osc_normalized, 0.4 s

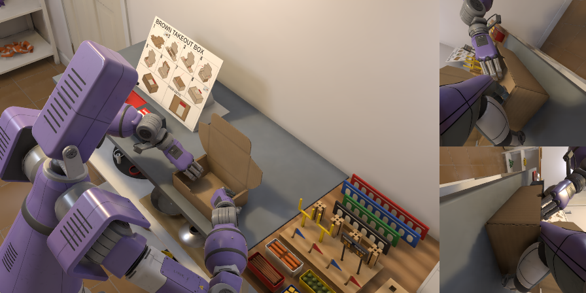R 524 -97 20, 76 3 -65, -4 100 1, 29, tips 15 25 124, 21 70 125, 4 69 125, -12 69 122. L 493 104 32, 46 2 -89, -4 100 1, 41, tips 15 -20 124, 21 -77 125, 4 -75 125, -13 -76 122. Base. Camera -172 -847 1272, 46 55 -69, 77 -63 1

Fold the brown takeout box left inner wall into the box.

[0.000, 0.000, 0.000, 0.000, 0.000, 0.000, 0.36, 0.000, 0.000, 0.000, 0.000, 0.000, 0.000, 0.000, 0.000, 0.000, 0.000, 0.000, 0.000, -0.002, 0.049, -0.035, -0.017, -0.193, -0.009, 0.38, 0.000, 0.000, 0.000, -0.004, 0.014, 0.001, 0.006, 0.002, 0.001, 0.000, 0.000, 0.000, 0.000, 0.000, 0.000]
